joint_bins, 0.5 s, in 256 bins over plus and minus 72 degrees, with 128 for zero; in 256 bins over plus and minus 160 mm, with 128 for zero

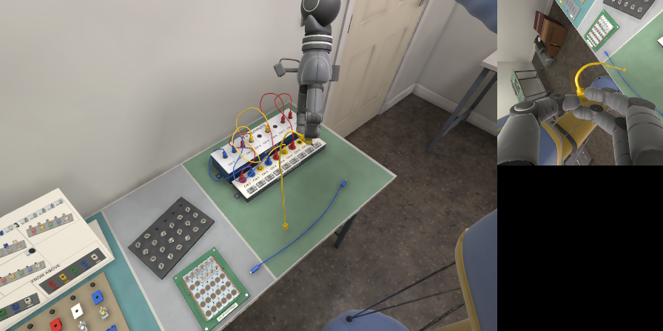R joints 40 85 -26 135 -73 33 -126, 466 -323 469, -5 62 -79, 6 -78 -62, 0, tips 0 -11 161, 15 16 163, -15 0 158. Torso joints 887. Base. Camera 494 119 921, 15 -60 -79, -98 -20 -4

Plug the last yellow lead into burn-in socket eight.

128 128 128 128 128 128 128 0 128 128 128 128 128 128 128 128 128 128 128 128 128
